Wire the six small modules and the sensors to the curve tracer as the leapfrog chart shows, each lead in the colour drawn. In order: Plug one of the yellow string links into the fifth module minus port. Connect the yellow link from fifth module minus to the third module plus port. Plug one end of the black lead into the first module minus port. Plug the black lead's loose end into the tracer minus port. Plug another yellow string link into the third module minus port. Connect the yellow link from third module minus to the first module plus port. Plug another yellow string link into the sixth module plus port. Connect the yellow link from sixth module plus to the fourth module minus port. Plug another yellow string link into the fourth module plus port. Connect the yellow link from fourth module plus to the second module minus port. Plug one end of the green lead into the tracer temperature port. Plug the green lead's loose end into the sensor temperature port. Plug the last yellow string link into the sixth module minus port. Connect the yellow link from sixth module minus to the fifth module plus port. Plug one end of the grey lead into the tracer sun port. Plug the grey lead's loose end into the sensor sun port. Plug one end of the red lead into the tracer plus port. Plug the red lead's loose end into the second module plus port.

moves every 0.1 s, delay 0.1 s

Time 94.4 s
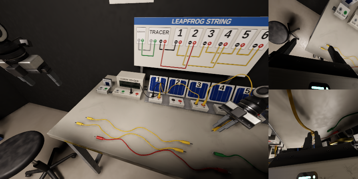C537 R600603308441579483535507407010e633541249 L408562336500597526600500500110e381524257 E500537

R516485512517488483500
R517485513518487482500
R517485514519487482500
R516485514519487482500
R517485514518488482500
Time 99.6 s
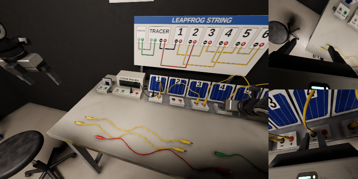C537 R630601341518569570597500475026e635539236 L408561336500597526600500500110e381524257 E500537

R491482481497498499500
R486479477494495497500
R479480477489491493500
R473482477484487491500
R469485478481485489500
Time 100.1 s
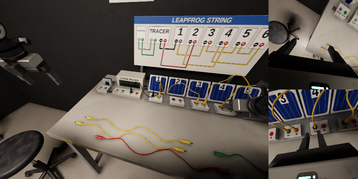C537 R624592331517575564598493482026e635537228 L408561336500597526600500500110e381524257 E500537

R467487480480484488500
R464491481479483488500
R462494482478483488500
R460497483478483488500
R458499484479483488500e491499551
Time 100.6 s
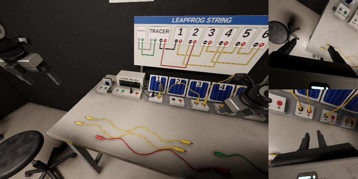C537 R606586320520590539594472517026e635538238 L408561336500597526600500500110e381524257 E500537

R458500485479483487500e486497554 Le500498499
R458500485479483487500e480497556
R459500485478483488500e474496557 Le500500499
R459500485478483488503e468488555 Le500500500
R459501485479483488500e462481553
